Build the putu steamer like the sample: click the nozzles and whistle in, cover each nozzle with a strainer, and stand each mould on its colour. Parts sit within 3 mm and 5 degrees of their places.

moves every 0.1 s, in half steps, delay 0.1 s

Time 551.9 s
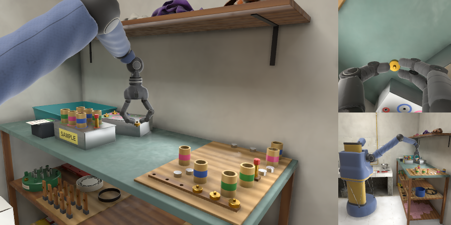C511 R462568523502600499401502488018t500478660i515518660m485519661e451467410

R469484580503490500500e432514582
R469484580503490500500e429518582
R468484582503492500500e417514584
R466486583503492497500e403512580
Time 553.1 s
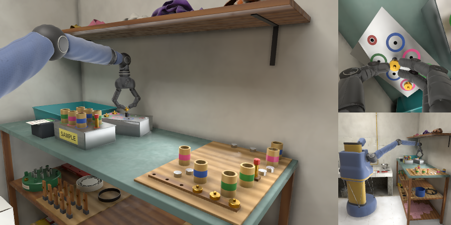C511 R440563581504600500406504467018t500478660i515518660m485519661e396484458

R482518551503494500500e501596544
R491512528
hold
hold
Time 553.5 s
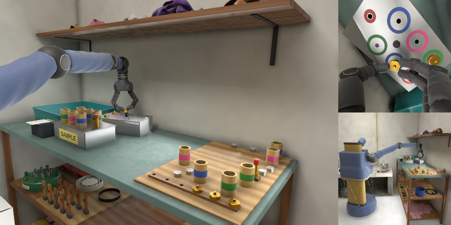C511 R437567592504600500407504464018t500478660i515518660m485519661e394500467

R497494494
hold
R497500497t500521487i500485492m500483491
R499506496t500522486i500484491m500482490
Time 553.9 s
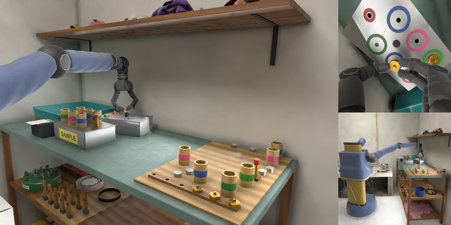C511 R437567592504600501407504464018t500478660i515518660m485519661e394500467

R497510494
R497512494t500522485i500483491
R497510497
R499510496
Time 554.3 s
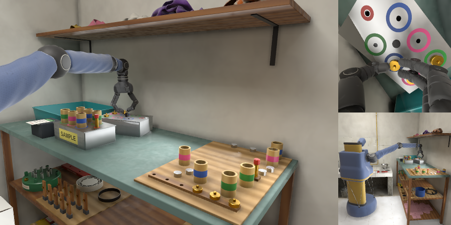C511 R437570592504600501407504464018t500478660i515518660m485519661e394500467

R496514496
R497518497
R499522496
R499522496
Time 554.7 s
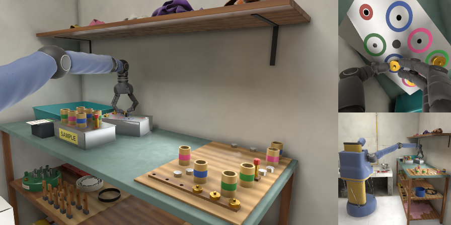C511 R437572592504600502407504464018t500478660i515518660m485518660e394501467

R497518497
hold
R499516499
R499506499
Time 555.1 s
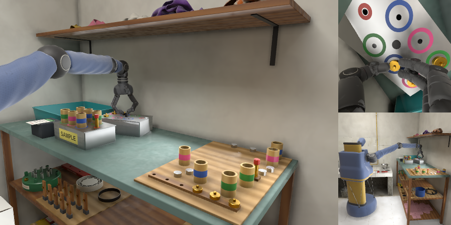C511 R437572592504600502407504464018t500478660i515518660m485519660e395501467

R499498499
hold
hold
R497496494t500519488i500485492m500484492
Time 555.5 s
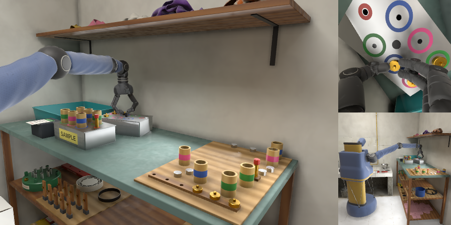C511 R437572592504600501407504464018t500478660i515518660m485518660e394501467

Rt500508496i500494497m500493497
Rt500499500i500501500m500501500
R499492493t500498500i500502500m500502500
R504476487t500496500i500504500m500504500
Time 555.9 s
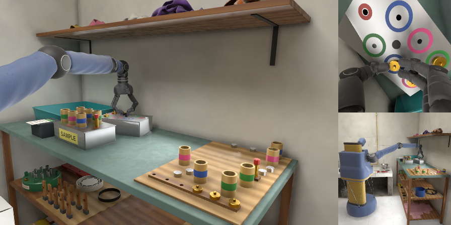C511 R437572592504600501407504464018t500477660i515518660m485519660e394500467

R512458478500498500500t500495500i500505500m500505500
R529458455t500497499i500505500m500504500
R545470434500498500500t500500499
R559484420500498500500
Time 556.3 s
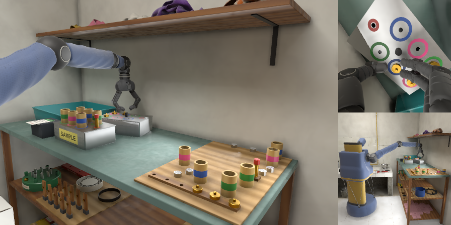C511 R441566586504600501407504463028t500473659i515523660m485524660e396493463

R564492413
R568498409499498501500
R568500406499496501500
R568500406
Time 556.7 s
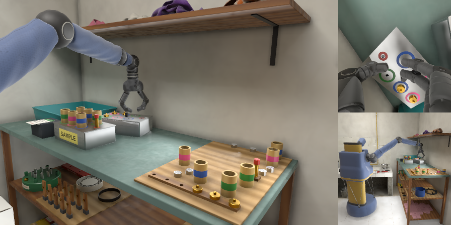C511 R455565568503600502408503461027t500474659i515524660m485524660e405475449

R567498408499498499500
R568498406499498499500
R569500405499496499500
R568502403e550482451
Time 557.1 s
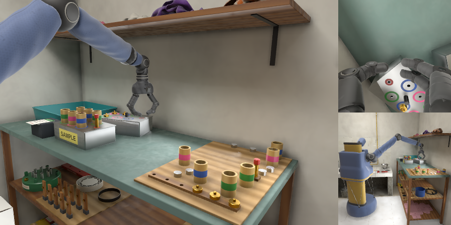C511 R470566548503600502409503459027t500474659i515524660m485524660e415463435

R567500405497498500500e549486453
R568502403497498500500e542486454
R567500405497496500500e535484455
R567500405e535488455
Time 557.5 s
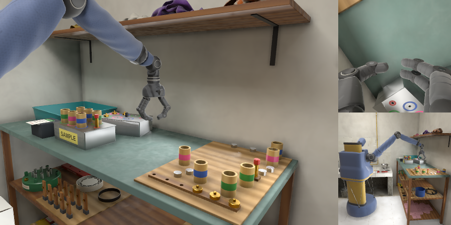C511 R485567528502600502410503457027t500474659i515524660m485524660e425456421

R565500406500498500500e533488457
R564502405500498500500e530490457
R564500402497496500500e530492457
R562498403e530494459
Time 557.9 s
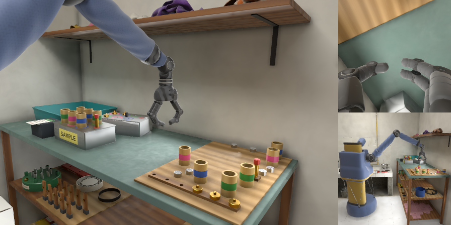C511 R499568508502600502411502455027t500474659i515524660m485524660e432451408

R564500405e529496461
R564500402500498500500e528496459
R562500401500496500500e526498461
R561500399497496500500e525500462
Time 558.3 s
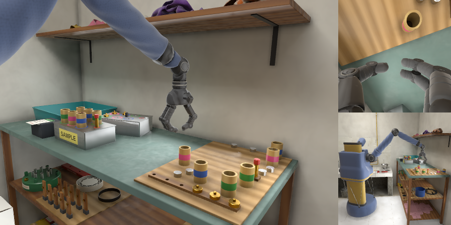C511 R513569488501600502412502453027t500474659i515524660m485524660e438447396

R561502399e525502465
R561502399499498499500e523500466
R558500399499496499500
R555500399
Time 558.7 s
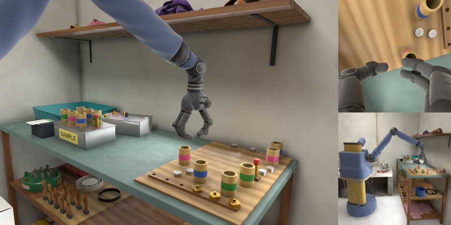C511 R526570467501600501413502451027t500474659i515524660m485524660e442445385

R555500396499498501500
R553502396499498501500
R551502395
R548502395499496499500
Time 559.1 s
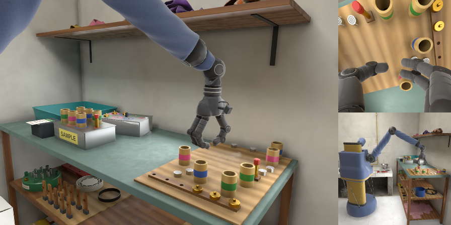C511 R537571445500600501414501450027t500474659i515524660m485524660e445444375

R546500395
R541500390499498499500
R536502390500498500500
R524502404499496501500
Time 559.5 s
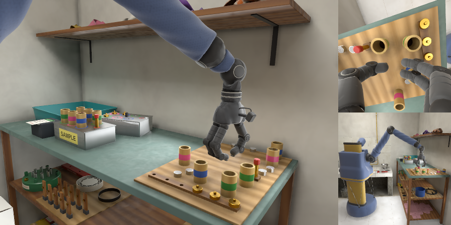C511 R547572423500600501415501448027t500474659i515524660m485524660e447442365

R514500428e494500511
R505498448e477494551
R501498452e478496558
R498498449499498499500e485500548
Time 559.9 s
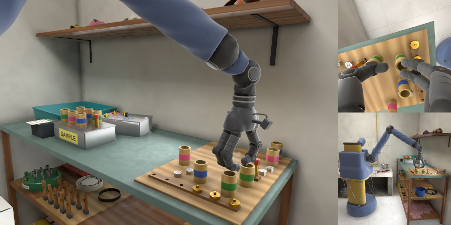C511 R550573408500600500416500446027t500474659i515524660m485524660e445441364

R490500440e481502558
R477500430500498500500e473502567
R469500433e478504560
R468498450e485508548
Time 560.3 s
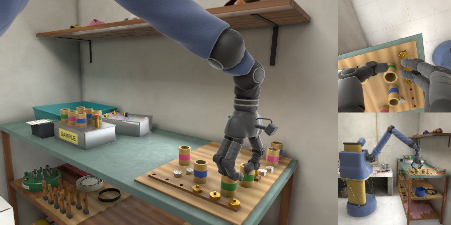C511 R547573394500600500416500445027t500474659i515524660m485524660e437439376

R475498468e494508534
R486500486e505510517
hold
R499498499
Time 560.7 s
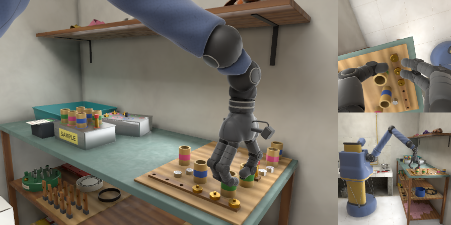C511 R543574389500600500416500445027t500474659i515524660m485524660e433438383

hold
hold
hold
R499498499
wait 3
R497510500
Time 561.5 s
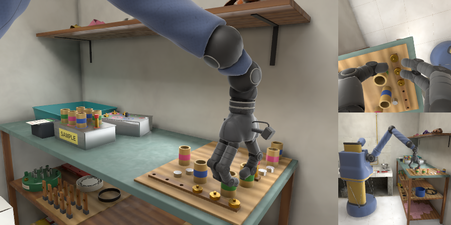C511 R543574389500600500416500445027t500474659i515524660m485524660e433438383

R499524501
R499542501
R499552501
R497552500
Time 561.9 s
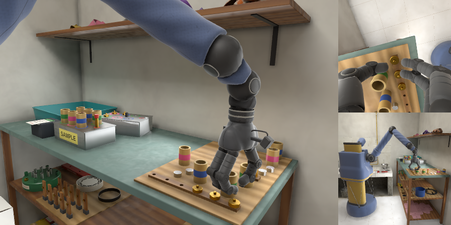C511 R543580389500600500416500445027t500474659i515524660m485524660e435440384

R499542499
R499524499
R499510499
hold
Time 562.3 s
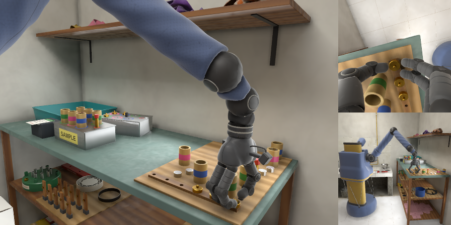C511 R543589390500600500416500445027t500474659i515524660m485524660e439444386

hold
R499498499t500506500i500496500m500495500
Ri500495500
R497500500t500506500i500495500m500494500
Rt500499500i500495500m500494500
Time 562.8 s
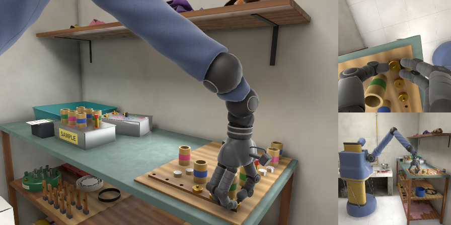C511 R543589389500600500416500445021t500478659i515522660m485521661e440444386

Ri500495500m500499499
Ri500495500
Rt500501499i500500499m500498499
Rt500507497i500497498m500494498
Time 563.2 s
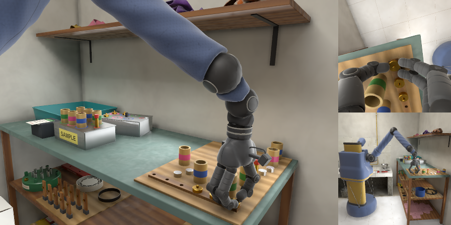C511 R543589390500600500416500445019t500476659i515517660m485519660e440444387

Rt500513494i500492496m500490496
Rt500513493i500491495m500489495
hold
Rt500512493i500491495
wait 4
R499480499
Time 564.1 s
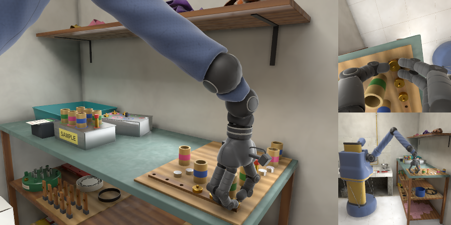C511 R543589390500600500416500445018t500477659i515517660m485518660e440444387

R500458500500498500500
R503436511e489490497
R507426527500498500500e489492497
R513430551500496500500t500514492i500490495m500488494e497498500
